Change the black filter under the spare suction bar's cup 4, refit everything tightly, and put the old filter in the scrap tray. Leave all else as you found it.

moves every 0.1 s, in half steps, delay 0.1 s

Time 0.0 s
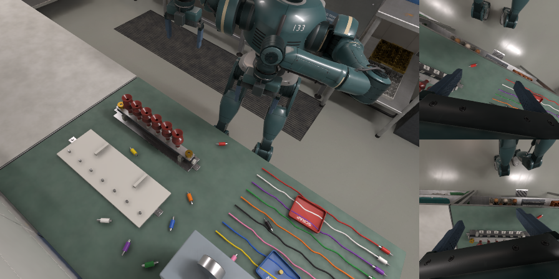C555 R492643458501600500592500461110e464607525 L553657394500600500592500461110e626616382

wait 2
R500502500500504498500
R498502498498508498500
R496502496496514496500e500508508
R494504496494518494500
R494506494494524492500e499516514
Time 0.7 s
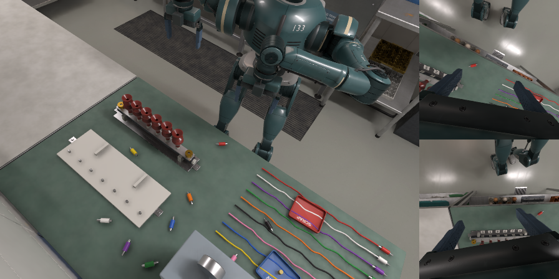C555 R491644458503600497588496453110e463609526 L553657394500600500592500461110e626617382

R494508492494528490500
R494510490491532488500e499524514
R493512486491536486500e497528514
R495512484491538484500e497530512
R497514480491540482500e494536508
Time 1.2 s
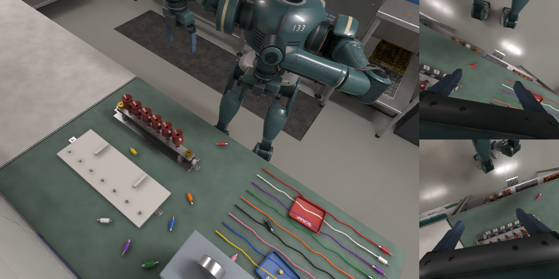C555 R490647454513598488568482429110e463616530 L553657394500600500592500461110e626616382

R499514478491542480500e494542504
R503516474493542476500e494540500
R506516468495542474500e492540492
R510514463495542474500e487542487
R514514459497542472500e489542478
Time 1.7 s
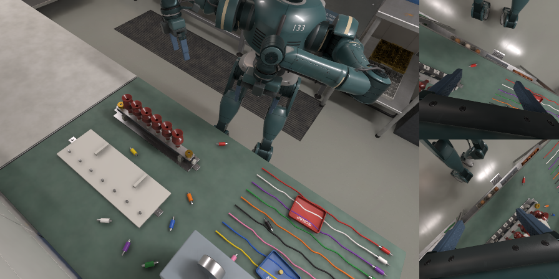C555 R491651446527593474529467410110e461627529 L553657394500600500592500461110e626616382

R520512455499540472500e489540474
R526512453503538472500e488534467 Le500498502
R532510450505536472500e486526465
R537504444505536472500e486522457
R540504446507532474500e490514448
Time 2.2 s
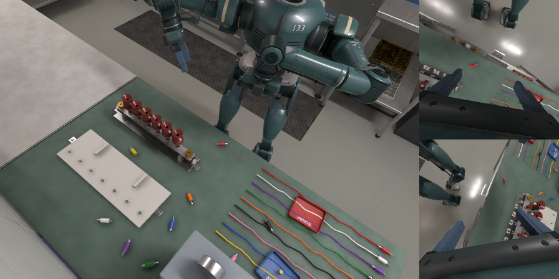C555 R498654433539585465488467406110e457636519 L553657394501600500592500461110e626616382

R540504452511530477500e490508450
R542504454511528479500e492498450
R542502456511528481500e494492452
R540502458513526485500e494486452
R538502462513524487500e496480452
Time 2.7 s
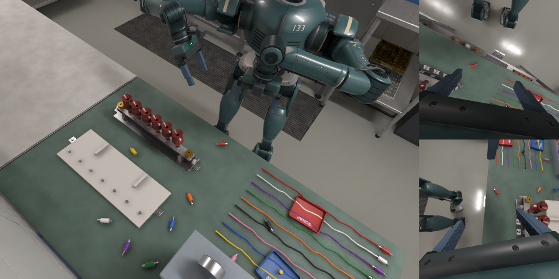C555 R510654421544582463459482411110e455635505 L553657394500600500592500461110e626616382

R536502466512524491500e498478456
R533504470512524493500e500472460 Le500500500
R527504475512522495500e502468466
R521504477510520498500e505468468
R517502481510518498500e505472472
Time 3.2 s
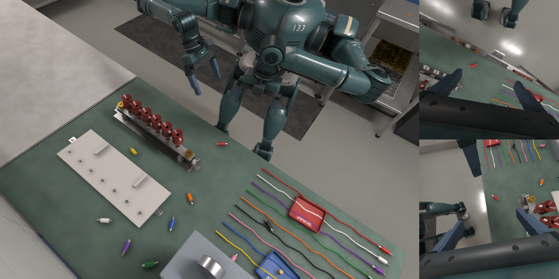C555 R518655412540584464439495421110e456628494 L553657394501600500592500461110e626616382

R513504483508518498500e507470476
R511504485506516500500e505468484
R508504490506514502500e505472486
R504502492504512502500e505480488
R502502492502510500500e506486490
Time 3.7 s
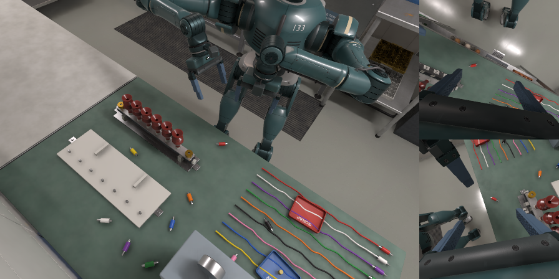C555 R520656409535586463429499430110e457621490 L553657394500600500592500461110e626616382

R502502496502506500500e504488494
R502502498502504500500
hold
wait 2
B501499499
B505495495
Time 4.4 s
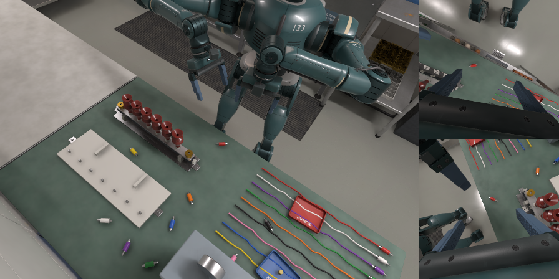C555 R521657408534587463426500432110e457619489 L553657394500600500592500461110e626616382

R498500500 B511489490
B516482486
B521477481
B525472477
B529469474
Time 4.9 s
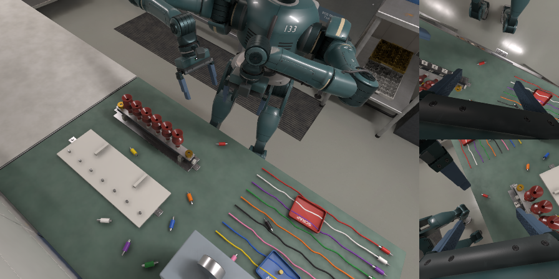C555 R506657408532587462423500436110e444619492 L537657392500600500590500456110e607616376

B531466472
B532464470
B533464469
B533464470
B532465471
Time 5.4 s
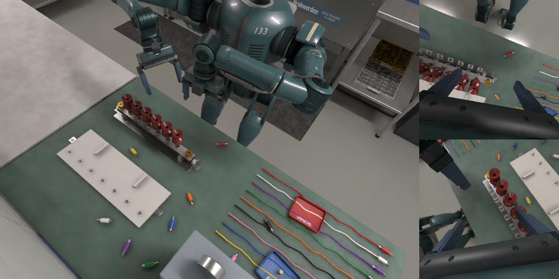C555 R472657410528587458416500445110e421619501 L502657391501600500585500447110e569616366

B529468473
B526471476
B523475479
B518480483
B513486488
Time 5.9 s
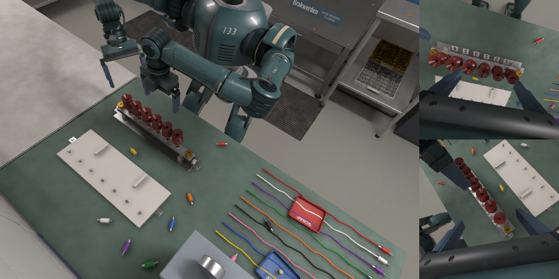C555 R445657415524587456412500453110e403619509 L473657393501600500579499439110e539616362

B508492493
hold
hold
hold
hold
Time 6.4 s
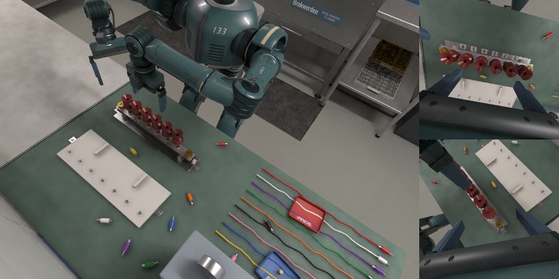C555 R440657416523587455411500455110e401619510 L467657393501600500578500438110e535616362

hold
R506500494500500500460 L508502494500484504460
R515500487500500500460 L517504487502468508460
R523502481500500500460 L527506479507450512460
R527504475500500500460 L533506472509434516460
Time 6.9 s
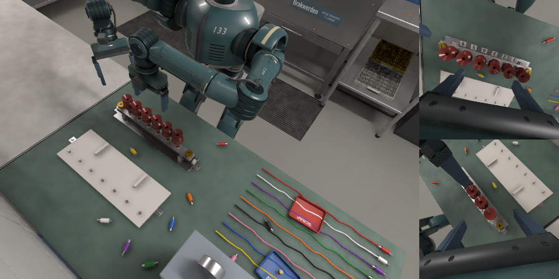C555 R442657414523587455411500455091e400618507 L470658391496600501587504451092e541617359

R533504470500500500463 L537508470511424518462
R538506466 L539512470515420517500
R542508462 L539514470521418517500
R544512462500498500500 L537514470523418517500
R546516462e511486441 L533518472525418517500e586520494
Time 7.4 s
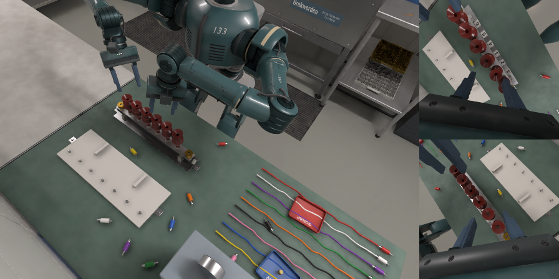C555 R452658405523587456411500455050e401616493 L480660383478597506595520523050e564623354

R544520462 L531520475529420517500e582518502
R536524466500500500500 L527522477533422514500
R533530472 L523526481535426512500
R523530481 L515526485533434510500
R515528487 L512528489531442511500
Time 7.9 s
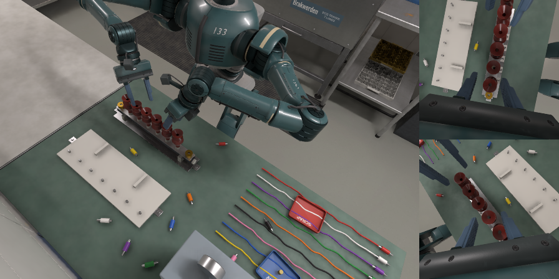C555 R462665396523587456411500454050e404616480 L487667377459591510551514585050e583629355

R508526494 L506526494524456507500
R502520498 L502520498518468505500
R500510500500498500500 L500510500510484504500
L500504500
R500500500 L500500500500500500500
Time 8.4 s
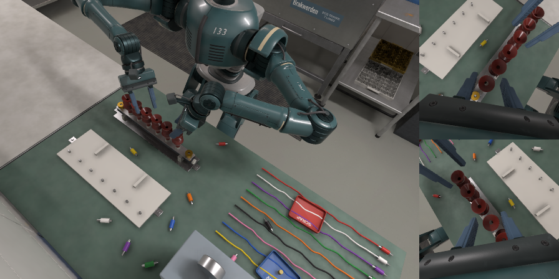C555 R464670395523587456412500453050e404618478 L488671376451587511522500597050e589633356

L500500500
R500502500 L500502500
R500514500 L500514498
R500526500 L500526498
R500536500 L498534498
R502538498e500506494 L498538500
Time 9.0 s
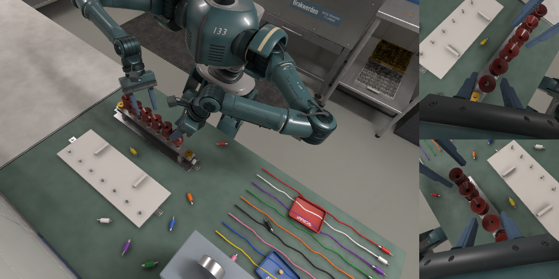C555 R464674394523587456412500453050e404620478 L488675376451587511522500597050e589635357

R502536498e503508488 L500536500
R500528498500502502500 L500530500
R498518500 L500518500
hold
hold
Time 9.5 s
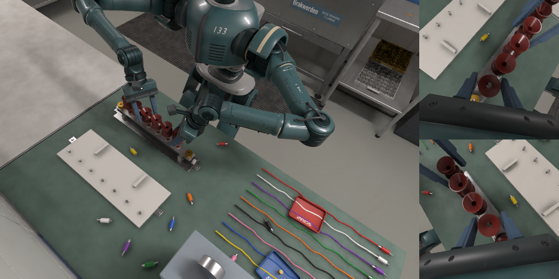C555 R464681394522587456411500454050e404622476 L488683376451587511522500597050e589637357

R500498500500500500460 L500498500500500500460
R500498500500500500460 L500498500502500500460
R500500500500500500460 L500500500500500500460
R500500500500500500463 L500500500500500500463
hold
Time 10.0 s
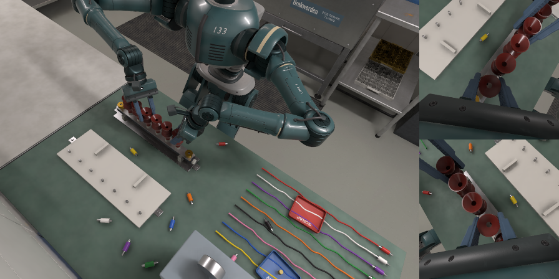C555 R464681394522587456411500454036e404622476 L488682376451587512522500597036e589637357

hold
R500484500 L500484500
R500466500 L500466500
R500446500 L500446500
R498448500 L500450498
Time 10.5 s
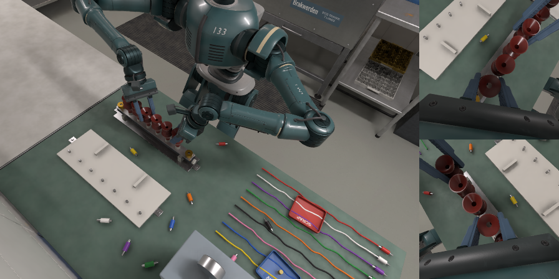C555 R464677394523587456411500454036e404619477 L488678376451587512522499597036e589635356

R491464486500502500500 L493462484500496500500
R483472471500504500500 L484472467500494500500
R470484449500508500500 L475484445500494498500
R457496432500510500500 L464496426500492500500
R448508420500508500500 L460508412500490500500e468500492
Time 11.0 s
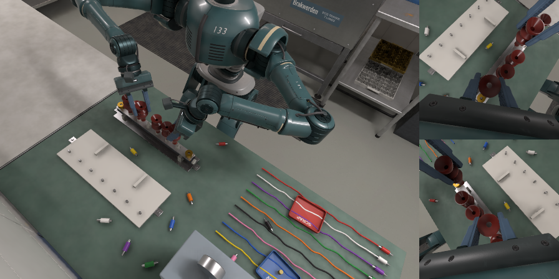C555 R459669386521587455409500458036e406618473 L484670367452587510518499598036e584633355

R446514414500508502500 L460514408500490500500e462500492
R444518415500510502500 L460516406498492500500e456504492
R444520415498510502500 L458520406498492500500e454510494
R444520415498508502500 L458522406498490500500e446508495
R446524416498510500500 L458522408498490502500
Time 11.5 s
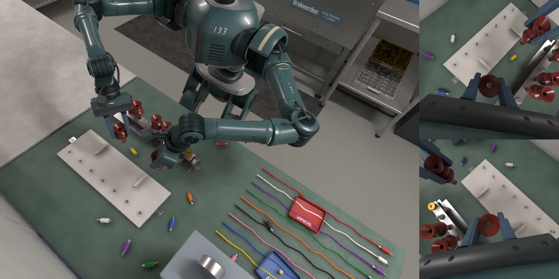C555 R444672363517587454406500465036e413623459 L472674342451587506510499599036e571634353

R446528418498510500500 L460528408498490502500
R448534420498510502500 L460534412500490500500
R457542432498510502500 L466544425500490500500
R468550449498508502500 L475550443498492502500
R481546473498506502500 L487548469498494502500
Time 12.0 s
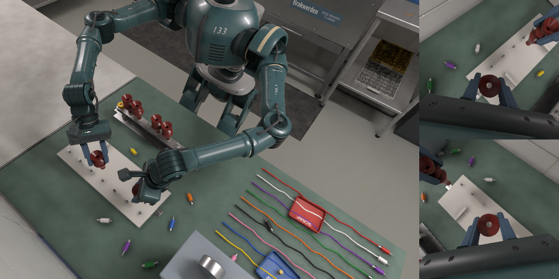C555 R432682343514587453404501473036e425632444 L462684319451587502502499600036e555639354

R494540490 L493540488498496500500
R498522498 L498524498
R500508500 L500508500
hold
hold
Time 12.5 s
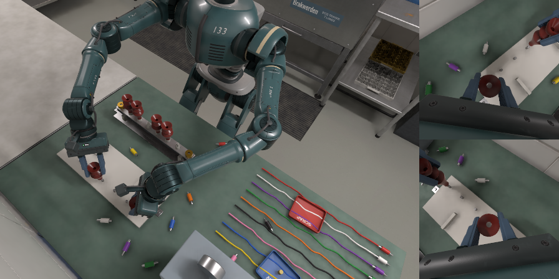C555 R430689340512587452403500475036e427635442 L461691317450587500499500600036e553641355

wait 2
R502510500 L500510500
R506520498500500498500 L500520500
R506526498 L498526500
R502522500 L500524500
R500514500 L500514500
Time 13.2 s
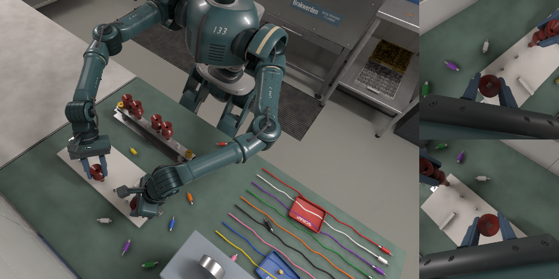C555 R431693340513587452403501475036e428638442 L460695317450587500499500600036e553643355

hold
hold
hold
R498500500500498500514 L500500500500502500514
hold
R500500502
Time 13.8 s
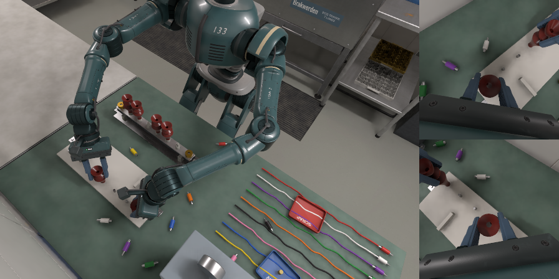C555 R431694340514587452403501474044e428639442 L460696317450587500500500600044e553644355

hold
R500496500 L500496500
R500480498 L500480500
R500462500 L500460502
R500450502 L500448504
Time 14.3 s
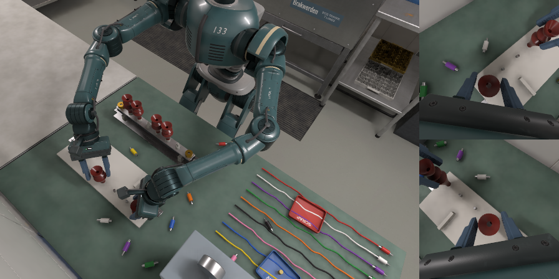C555 R431691340514587452403501474050e427636442 L460693317450587500500500600050e553642355

R502448506 L502448510
R511454526502496500500 L507452530500504500500
R520460549502494500500 L515460557502508500500
R527466573500492500500 L522464581500508500500
R536470588500490498500e440462577 L524470595500510500500
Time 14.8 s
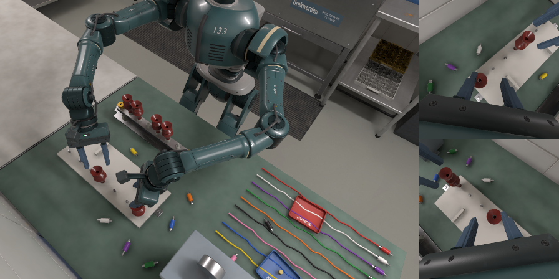C555 R434679348514587453404500471050e418628451 L463680326450587502504500600050e562637353

R539474596502490498500 L527476601502510500500
R539478596502490498500 L527478603502510500500e544484500
R539480596502490500500 L525480605500510498500
R539480598500490500500 L525482607500510498500
R539482598500490498500 L527482605502510500500
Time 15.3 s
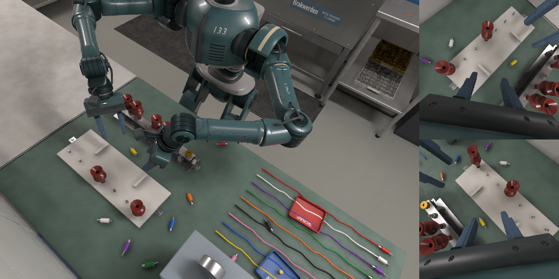C555 R444672374518587454407500463050e406621472 L470674353451587506513500599050e573633353

R539484596502490498500 L527484603502508500500
R538488590502490498500 L525488597502508500500
R534492581502492500500 L522492589500510500500
R525502561502492500500 L515500565500508500500
R516508539e495498526 L510508544502506500500e500496500
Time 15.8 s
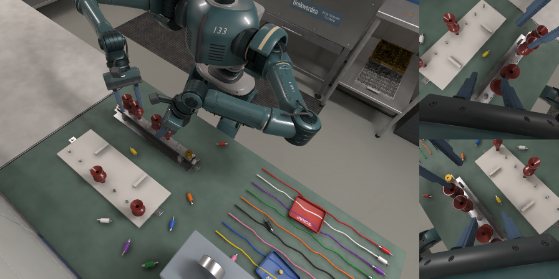C555 R453669398521587456410500456050e401619488 L477670379451587510521500598050e577632354

R507508518 L505510522
R502504504500498500500
hold
R500500500
R500502500
